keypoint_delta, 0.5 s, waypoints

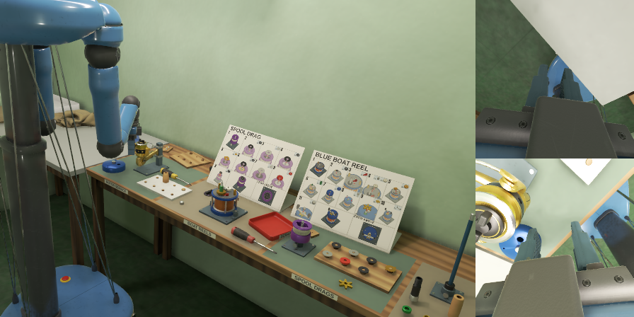R -437 721 1836, 0 100 -1, 18 -1 -98, 45. L -931 733 2007, 0 100 0, 100 0 3, 21. Base. Camera 862, 3 36 93, 100 -8 0

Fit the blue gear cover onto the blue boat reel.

R410505580514501500484500498 L500500500 B500500500
